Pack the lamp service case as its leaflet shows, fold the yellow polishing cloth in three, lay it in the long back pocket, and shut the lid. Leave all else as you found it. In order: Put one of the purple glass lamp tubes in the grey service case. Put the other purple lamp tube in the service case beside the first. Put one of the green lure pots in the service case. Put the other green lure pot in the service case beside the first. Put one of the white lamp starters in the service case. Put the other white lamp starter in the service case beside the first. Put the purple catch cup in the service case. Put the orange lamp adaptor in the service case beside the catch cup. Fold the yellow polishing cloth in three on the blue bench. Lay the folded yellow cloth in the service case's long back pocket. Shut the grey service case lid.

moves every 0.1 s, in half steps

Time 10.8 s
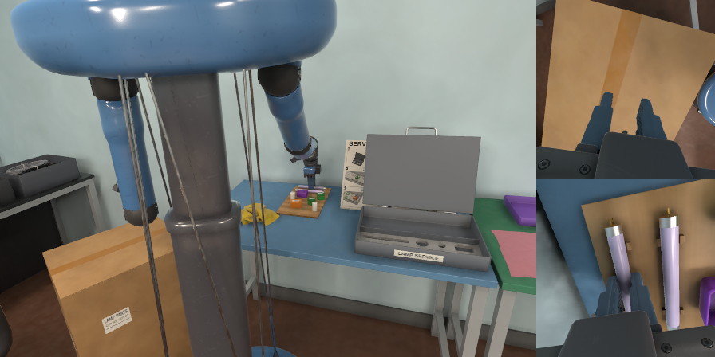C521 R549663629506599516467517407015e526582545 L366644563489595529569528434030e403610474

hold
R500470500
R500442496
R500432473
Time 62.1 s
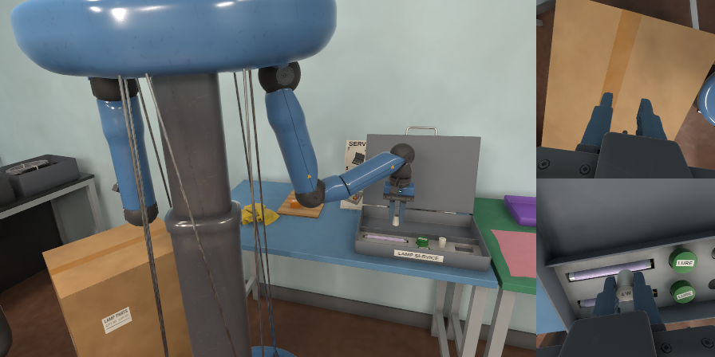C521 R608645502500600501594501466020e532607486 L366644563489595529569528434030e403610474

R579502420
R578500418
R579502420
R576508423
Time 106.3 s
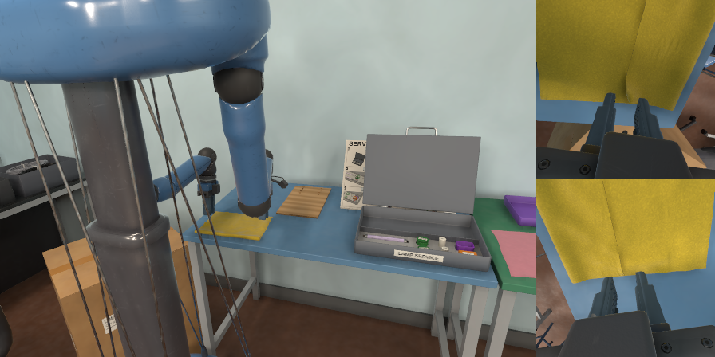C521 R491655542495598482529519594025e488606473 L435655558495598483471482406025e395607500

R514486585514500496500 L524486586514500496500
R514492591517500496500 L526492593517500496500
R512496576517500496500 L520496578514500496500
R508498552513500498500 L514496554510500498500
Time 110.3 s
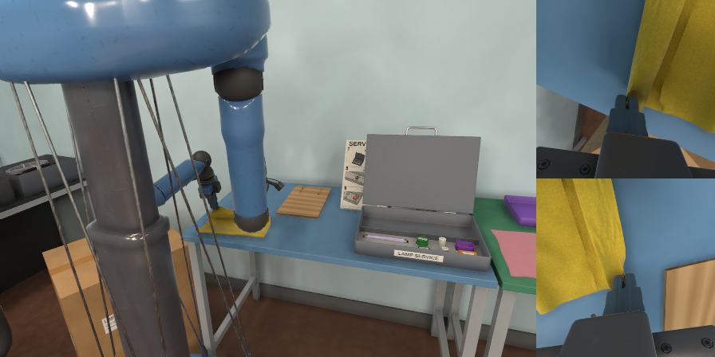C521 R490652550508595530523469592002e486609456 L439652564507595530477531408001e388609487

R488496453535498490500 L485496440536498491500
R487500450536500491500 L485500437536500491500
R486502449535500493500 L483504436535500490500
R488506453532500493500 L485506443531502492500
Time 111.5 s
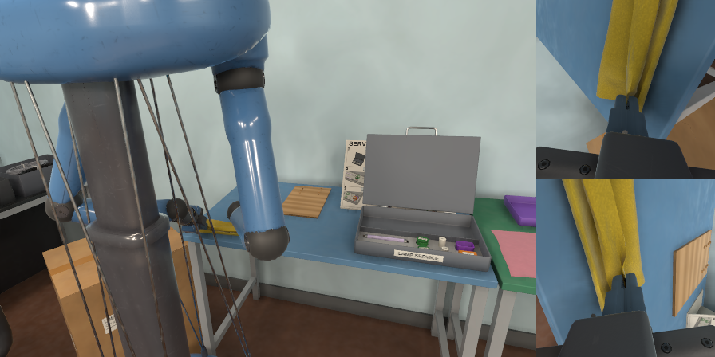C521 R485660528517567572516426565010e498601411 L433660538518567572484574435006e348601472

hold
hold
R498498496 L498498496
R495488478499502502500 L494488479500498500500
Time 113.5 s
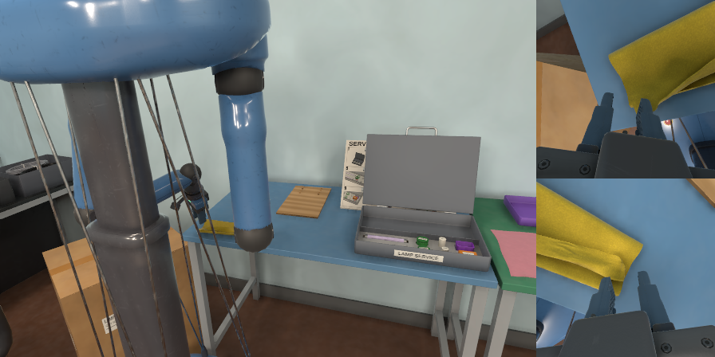C521 R489653527519594529589471534030e489608430 L429653540496594534563529428029e368607471

R505496510487530518500 L499496510483470489500
R505496507487530518500 L499496510482470490500
R504494508490530518500 L501496511481470489500
R504494508490530518500 L501494511481470489500
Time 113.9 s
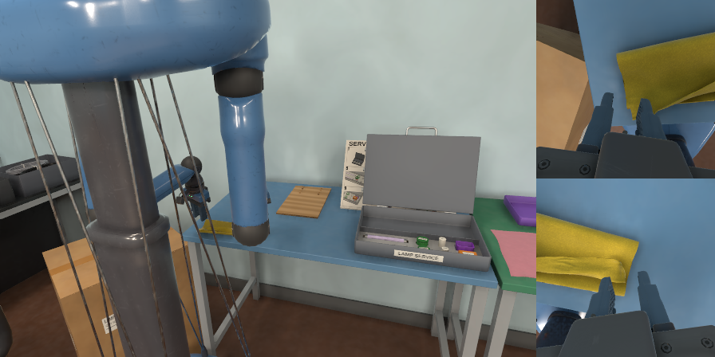C521 R490652529511598517598486514030e487609439 L429652543498598520580513442029e375609474

R505494510489530517500 L501494511482470490500
R505494510489530517500 L501494511482470490500
R504494508489530519500 L502494513482472490500
R502494510490528518500 L502492513483472489500
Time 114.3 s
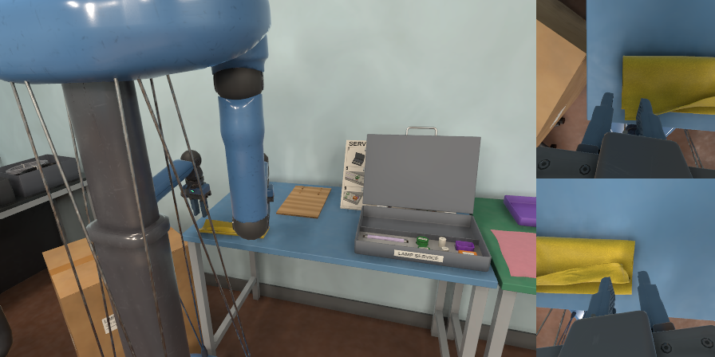C521 R491651531500600507600501491030e486610447 L430651546503600506592500461029e381609478

R504494511490526515500 L502494513485472490500
R504494508491522513500 L502496510488478492500
R502494504494516510500 L502494507491484495500
R500496503496508505500 L500496503494492498500
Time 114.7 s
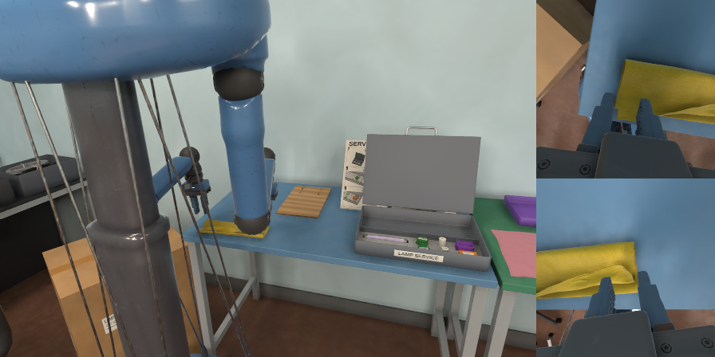C521 R491650532492600502597509476030e487609453 L430650548508600498597492476029e384610482

hold
hold
hold
hold
R497502500500490500497
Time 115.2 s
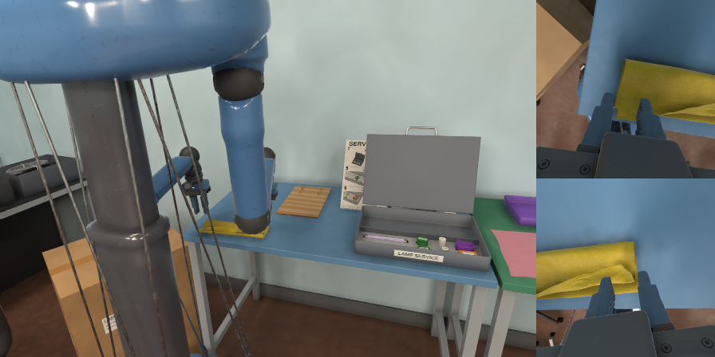C521 R491650532492600502597508477030e487609454 L430650548508600498597492476029e384610482

R497504500500478500500
R496504499501470498500
R496504499501466498500
R496504499500464500500
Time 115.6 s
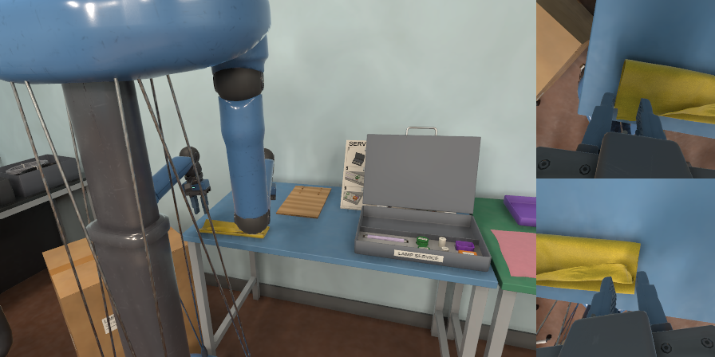C521 R490651532492600500600508501027e487609454 L430650548508600498597492476029e384610482

R496504499500462500500
R496504499500462500500
R496504499500462500500
R496504499500462500500
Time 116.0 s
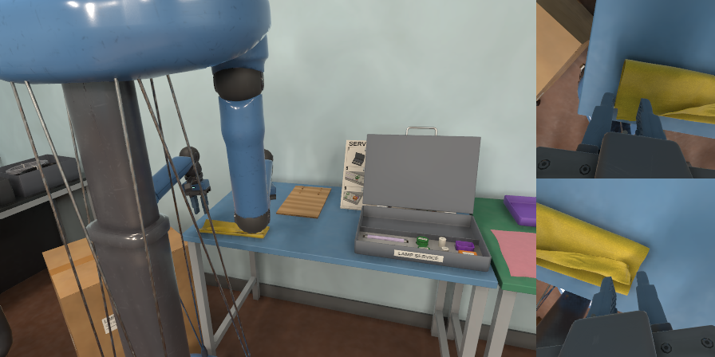C521 R489652532492600498595508530027e487609455 L430650548508600498597492476029e384610482

R496504499501462498500
R496504499501464498500
R496504499500464500500
R497502500500462500500
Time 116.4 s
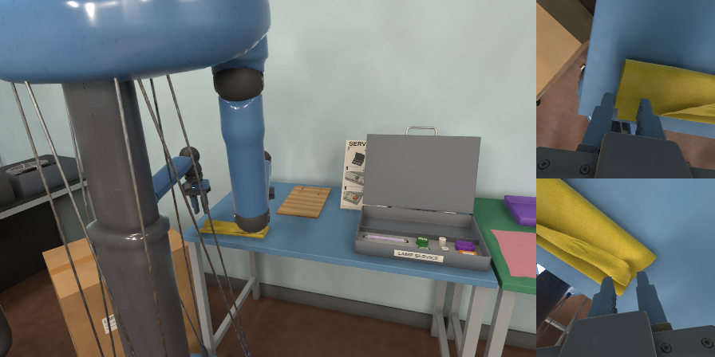C521 R488653532494600496582507556027e487609456 L430650548508600498597492476029e384610482

R497504500500462500500
R496504499500464500500
R496504499500464500500
R496504499501462498500
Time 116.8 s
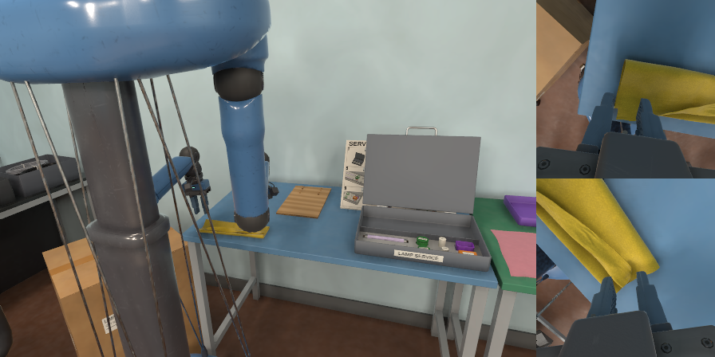C521 R487654532495600495563507577027e487609456 L430650548508600498597492476029e384610482

R497504497501462498500
R497504497500464500500
R496504499500464500500
R496504502500462500500
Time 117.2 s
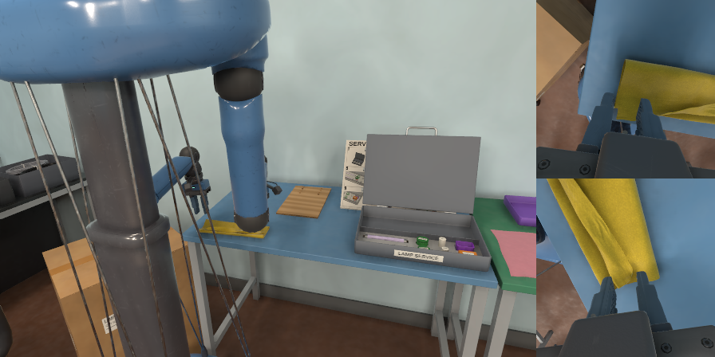C521 R487655532497600494538507592027e487609456 L430650548508600498597492476029e384610482

R497504500500462500500
R496504499500464500500
R496504499500466500500
R497504500501472498500
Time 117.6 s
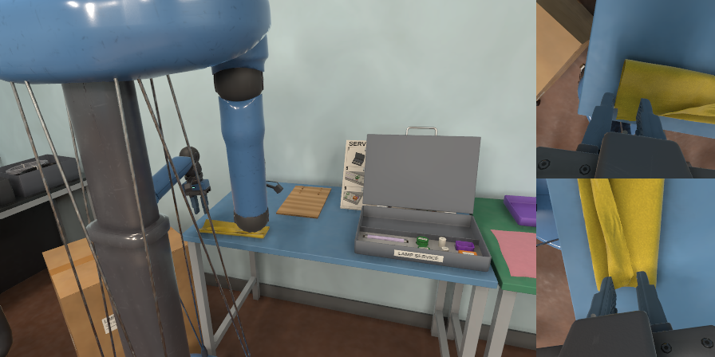C521 R486656532499600494512506599027e486609456 L430650548508600498597492476029e384610482

R498502499501480498500
R498500499500490500500
hold
R500500500
hold
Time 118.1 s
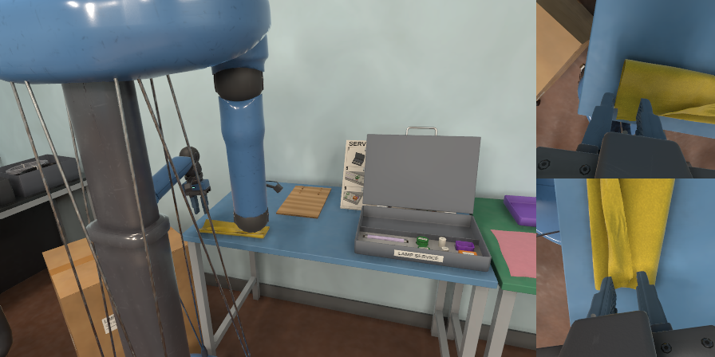C521 R486656532500600494505506600027e486609456 L430650548508600498597492476029e384610482

R500502500
R500516500
R500530500
R500530500
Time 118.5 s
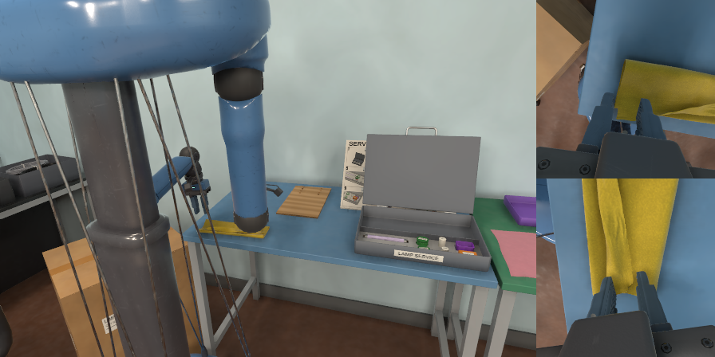C521 R486660532500600494505506600027e486609456 L430650548508600498597492476029e384610482

R500522500
R500518500
R500516500
R498510499
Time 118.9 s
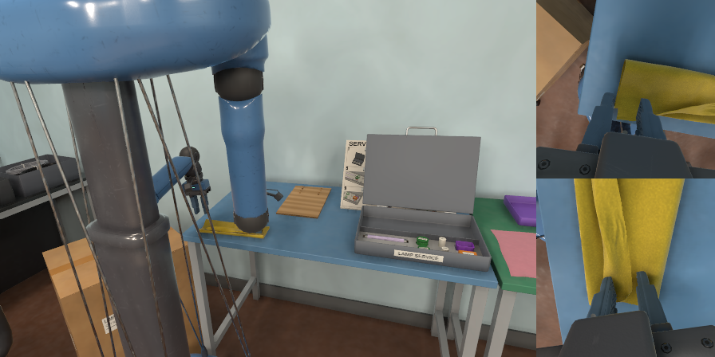C521 R486664532500600494505506600027e486609455 L430650548508600498597492476029e384610482

hold
R500500500
R500500500502500501490
R500500500502500501490
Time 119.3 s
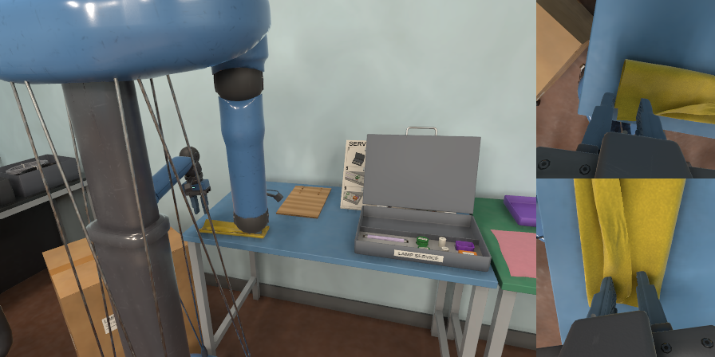C521 R485665532500600494505506600026e486609455 L430650548508600498597492476029e384610482

R500500500500500500490
R500500500500500500490
R500498500500500500492
R500498500500500500495
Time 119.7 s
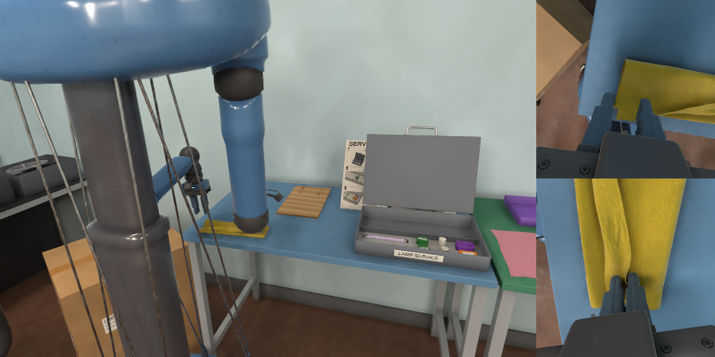C521 R485665532500600494505506600002e486609455 L430650548508600498597492476029e384610482

hold
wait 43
R500498500
R500486500
R500474500
